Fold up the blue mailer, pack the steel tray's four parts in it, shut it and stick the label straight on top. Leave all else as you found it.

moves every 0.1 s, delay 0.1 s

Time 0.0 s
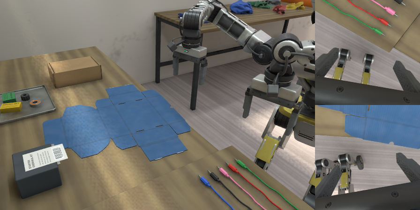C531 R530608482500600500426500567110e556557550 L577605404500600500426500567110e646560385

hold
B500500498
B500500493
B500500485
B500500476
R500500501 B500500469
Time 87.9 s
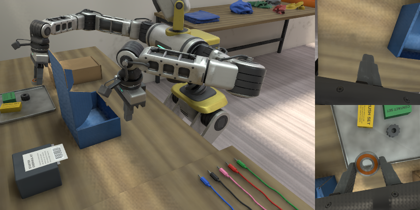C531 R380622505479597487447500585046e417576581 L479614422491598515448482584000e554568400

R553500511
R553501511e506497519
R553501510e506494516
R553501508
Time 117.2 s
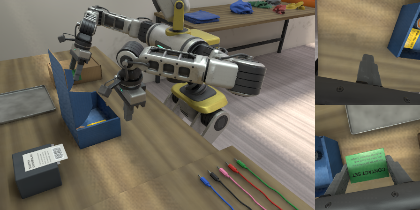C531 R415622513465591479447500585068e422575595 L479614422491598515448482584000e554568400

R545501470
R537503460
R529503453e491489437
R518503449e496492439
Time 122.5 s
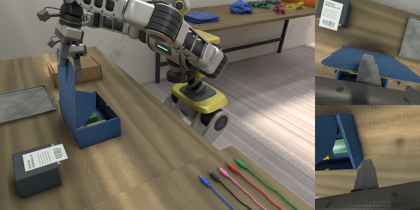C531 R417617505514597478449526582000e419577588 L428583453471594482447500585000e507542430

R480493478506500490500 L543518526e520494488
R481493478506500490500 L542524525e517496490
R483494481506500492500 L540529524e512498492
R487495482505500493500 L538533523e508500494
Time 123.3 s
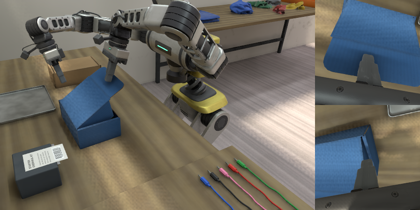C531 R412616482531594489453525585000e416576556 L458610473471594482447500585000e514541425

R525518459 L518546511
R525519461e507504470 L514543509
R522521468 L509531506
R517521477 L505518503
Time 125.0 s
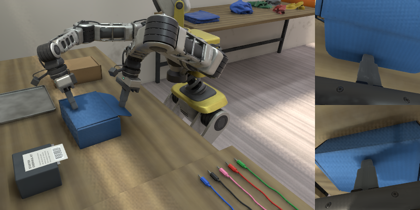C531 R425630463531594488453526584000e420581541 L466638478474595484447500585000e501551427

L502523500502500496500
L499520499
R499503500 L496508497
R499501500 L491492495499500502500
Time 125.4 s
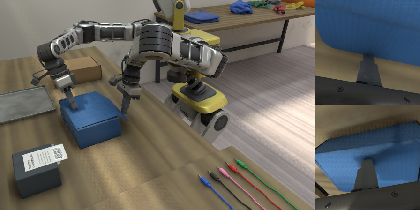C531 R425630463531594488453526584000e420581541 L467646478479597486447500585000e498556427

R499498500 L487479492497500505500
R500496500 L483471490496500507500e513481500
R499495499 L480468489497500506500e516481498
R498494499 L478469488e515486496
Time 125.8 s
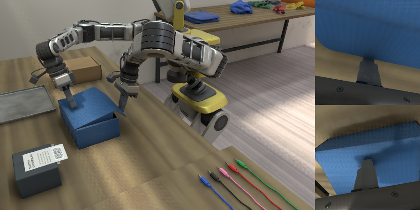C531 R424628463530595488453526585000e420580540 L463638475473595483447500585000e503550426

R497496498 L478475487
R498498499 L480483488501500499500
R500502500 L486492492504500493500
R502505501 L493498496508499488500
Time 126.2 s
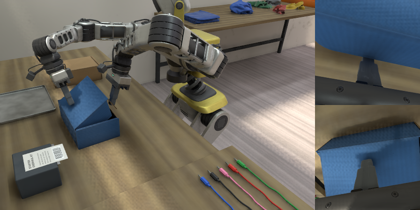C531 R422625462530595488453526585000e421579539 L456630471474595484447500585000e506550424

R504508502 L497500499509499485500
R505511503 L498500499509500485500
R505514503 L499499500508500489500
R505516503 L501498501506500493500
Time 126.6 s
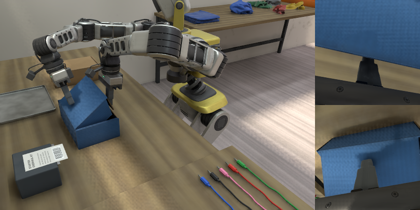C531 R423625462530594488453526585000e420579540 L455630470496600496447501585000e504556421

R505517503 L508495505
R503512502 L517493508500501499510e506490501
R502510501 L526485503497505502507
R501509501 L532480493495510504509
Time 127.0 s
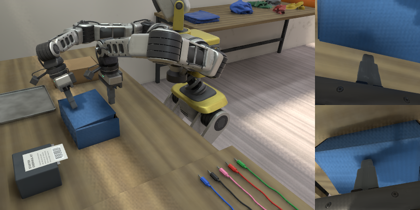C531 R424630463531595488453526584000e420582541 L460628473499600499448500585010e507553420

R501509500 L530481477494514505500
R501507500 L524485462494516505506
R501497500 L518488452493516505500
R500485503 L514490448493515506503e552509476
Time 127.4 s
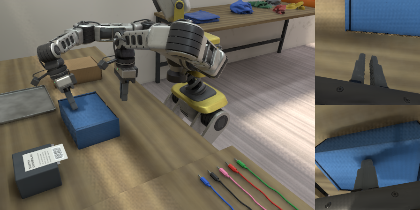C531 R424631463530595488453526584000e420582540 L472620461490599492467505594011e526552411

R498474514500500501500 L513491448493515506500e554513479
R495471528499500504500 L513491448493515506504e555519481
R493478542499500505500 L513492448493515505500e555524485
R492486550499500505500 L513493450493514505500e551526491
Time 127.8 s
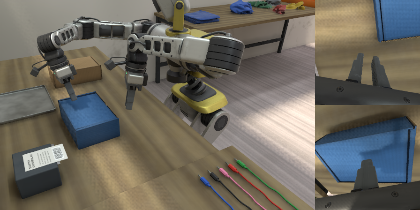C531 R423621471527596488452524584000e417576552 L478616439479597485487512598018e549559403

R492491553500500505500 L510494460494512504500
R492492554500500506500e500495553 L507495471495508503500
R492493554500499506500e504496553 L503498484497504501500
R492494554499499505500e508498553 L501499495499501500503
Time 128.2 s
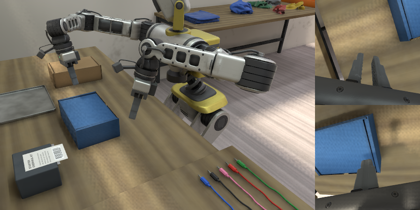C531 R419617494519597487450521584000e416574575 L482614424471594482502519598018e563567402

R492494554499499505500 L500500500500500500500
R493494552500500505500
R494495542500500504500 L500500500
R496497529500500503500
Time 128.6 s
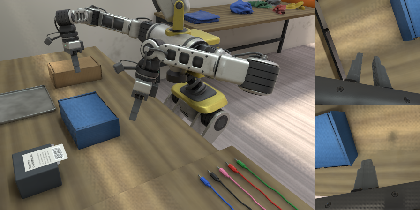C531 R416614516511598485448519584000e422575595 L482614424471594482502519598021e563567402

R498499515
R499499505
hold
hold
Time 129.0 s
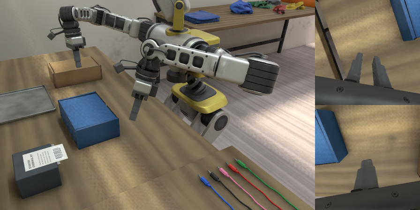C531 R415614521509598485448518583000e423576599 L482614424471594482502519598021e563567402

L490501498496504501500
L480501495491508503503
L473502494488511503500
L471502493487512504505
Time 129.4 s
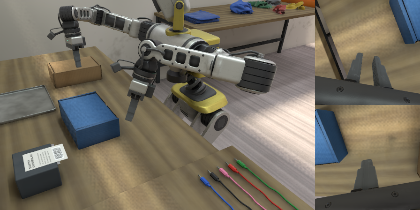C531 R415614521509598485448518583000e423576599 L477614422467592476509528596024e557565401

L470502493486513504500
L470502492486513504500e481494501
L470503493486513504500e482495501
L470502493486513505504e483498501
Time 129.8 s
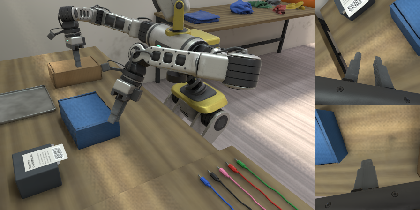C531 R415614521509598485448518583000e423576599 L464615419458584466524547585026e549563402

L470502493486513505500e483499501
L470502492486513504500e484499501
L470502492486512504500
L471504493486512504504
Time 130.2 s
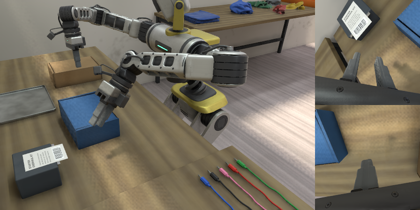C531 R415614521509598485448518583000e423576598 L451616415446573459536565567030e541563402

L473506493487513504500
L477510492487513504500
L483516490486513505500
L487521490486512505504
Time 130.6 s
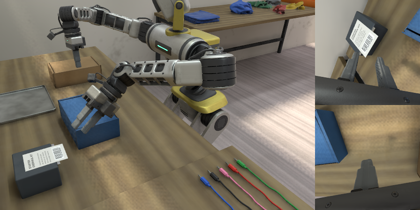C531 R415614521509598485448518583000e423576599 L440620412434561456542578545034e537567401

L491522490488511504500
L494519492490509503500
L497511495494506502500
hold
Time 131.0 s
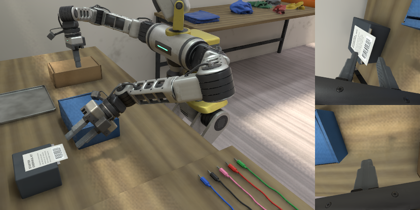C531 R415614521509598485448518583000e423576599 L437628408425550457544586525038e537573400

L500500500
hold
L500501500
L495503498
L489504496
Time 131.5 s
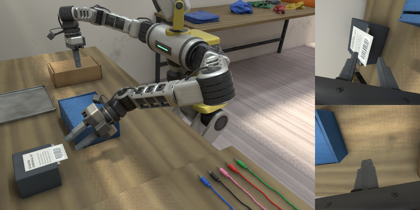C531 R415614521509598485448518583000e423576599 L437629408424550458544587524038e537574400

L486504494
L485502493
L486500493
L488499494
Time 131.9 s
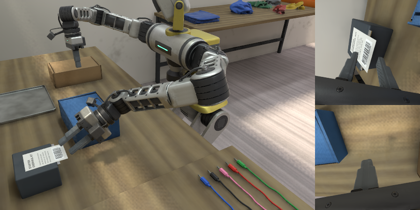C531 R415614521509598485448518583000e423576599 L431630405424550458544587524038e532574401

L493499496
hold
hold
L500500500500500500462
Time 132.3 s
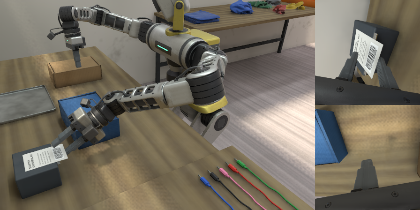C531 R415614521509598485448518583000e423576599 L428630404424550458544587524038e531574401

hold
hold
hold
L501499500
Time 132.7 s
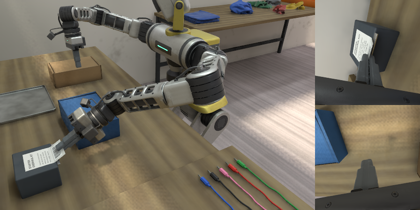C531 R415614521509598485448518583000e423576599 L428630404424550458544587524000e531574401

L501493500
L501484500
L501477501
L501472501
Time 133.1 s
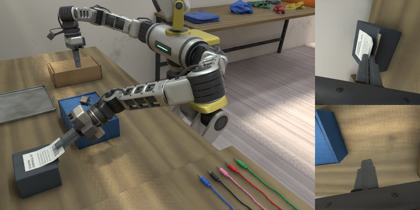C531 R415614521509598485448518583000e423576599 L428626404424550458544587524000e532571401

L500465504e506479504
L502461511
R500500500 L505472528
L508488543500499500500
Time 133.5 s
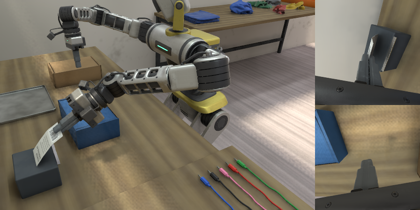C531 R415614521509598485448518583000e423576598 L429611407424550458544587524000e534563403

L509498551
L509500553500499500500e473489513
L510502553500498500500e469487516
L510501552e466489519
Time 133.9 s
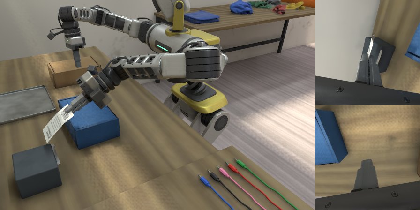C531 R415614521509598485448518583000e423576598 L433610429425550457543587525000e523559408

L510502552e464491523
L509502552500499500500
L509502552
L509501550
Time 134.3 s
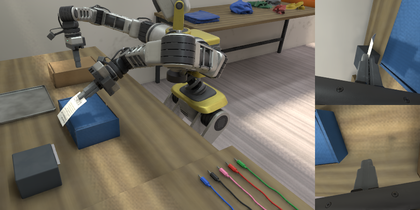C531 R415614521509598485448518583000e423576598 L437611451426550455543587525000e507556419

L508501540
L505502528500499500500
L502501514
hold
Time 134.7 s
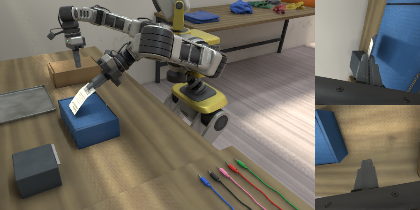C531 R415614521509598485448518583000e423576598 L439611467426550455542587526000e497555428

hold
hold
hold
hold
